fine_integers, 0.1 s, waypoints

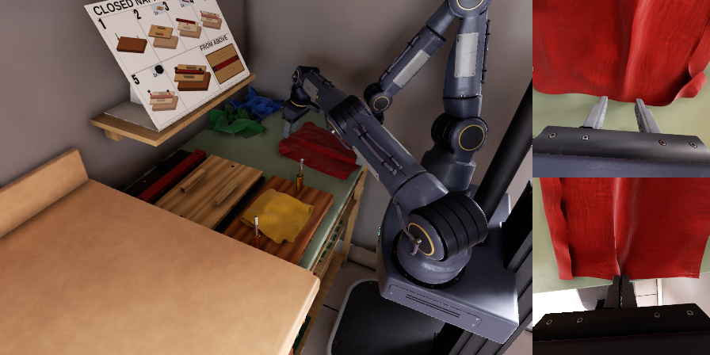R 305 -193 22, 5 1 -100, -7 -100 -1, 2. L 579 -247 29, 23 -5 -97, 14 99 -2, 44. Base. Camera 161 797 680, 35 -71 -61, -89 -45 1
30547,-19295,2182,-31278,1178,-749,192,57914,-24720,2874,2060,29022,-478,4357,0,0,0

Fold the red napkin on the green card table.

30519,-19279,2187,-31339,1188,-618,15,58192,-25084,1664,2179,28950,-600,4357,-3,2,-1
